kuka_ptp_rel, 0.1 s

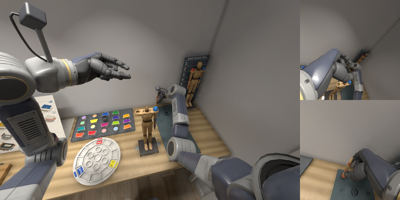R joints -5 46 26 57 6 -60 -4, 706 -205 918, 13 36 -93, 98 -18 7, 15, tips 15 26 125, 15 68 125, 6 43 71, -10 41 64, -22 39 57. L joints 12 65 -19 117 57 -96 85, 437 -13 1321, 0 -91 -42, -100 0 0, 20, tips 15 -22 124, 15 -71 126, 7 -43 74, -10 -40 66, -21 -39 60. Torso joints 631. Base. Camera 116 -18 1498, 71 -16 -69, -21 -98 0

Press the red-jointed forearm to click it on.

R: PTP_REL {A1 -0.05, A2 0.87, A3 -0.33, A4 1.50, A5 -0.54, A6 -2.21, A7 0.82}
R: GRIP(14.7)
R: SET_middle({middle_x 0.0, middle_y -0.2, middle_z 1.0})
R: SET_ring({ring_x 0.0, ring_y 0.2, ring_z 1.2})
